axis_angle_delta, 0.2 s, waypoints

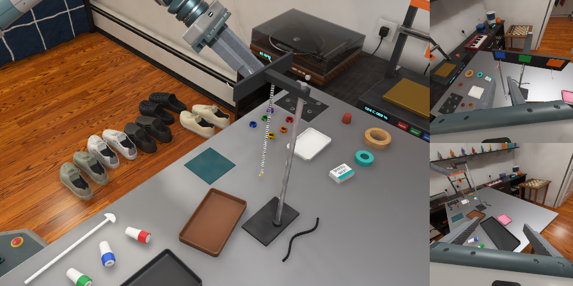R 642 -73 270, 62 66 -43, 60 -75 -28, 128. L 732 565 372, 75 19 -63, 24 -97 0, 33. Camera 1073 -98 838, -41 61 -68, 83 56 1

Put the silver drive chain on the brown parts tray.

right position: 0.0 0.0 0.0; rotation: 0.73 -0.68 -0.08 0.1
left position: 1.2 0.2 -0.3; gripper: 2.5
